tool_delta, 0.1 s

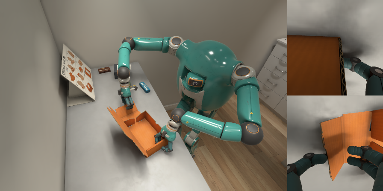R -98 781 742, 4 97 -22, 50 -21 -84, 36, tips 0 -23 125, 12 30 130, -12 30 131. L 107 827 477, -30 93 -20, 55 0 -83, 5, tips 0 13 127, 12 -9 126, -12 -8 128. Base. Camera 831, 1 68 74, 100 -2 0

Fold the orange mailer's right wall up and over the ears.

R500512502499501500496t500504503i500500501m500500500 L506500513500501501495t500490496i500504501m500506498 B500500500
